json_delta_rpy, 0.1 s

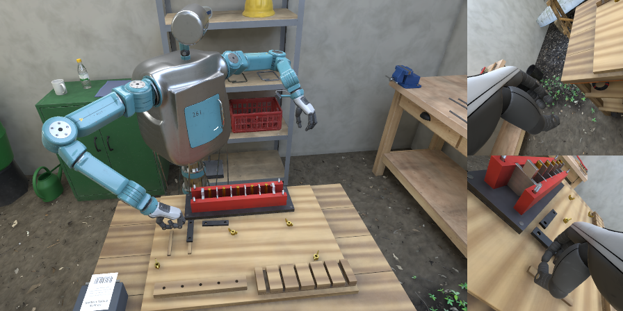R 319 -369 891, 0 0 -100, 68 73 0, 0, tips 17 38 107, 19 54 108, 6 43 70. L 421 331 1057, 0 0 -100, -100 0 0, 23, tips 15 -28 124, 22 -66 125, 5 -66 125. Base. Camera 1002 -763 1716, -57 60 -56, 74 67 -3

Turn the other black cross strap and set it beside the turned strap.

{"right": {"position": {"x": 8.1, "y": 17.0, "z": 1.7}, "grip": 0.16, "thumb": {"thumb_x": 0.0, "thumb_y": -2.2, "thumb_z": 0.1}, "index": {"index_x": -0.3, "index_y": 2.5, "index_z": -0.1}}, "left": {"grip": 0.25}}
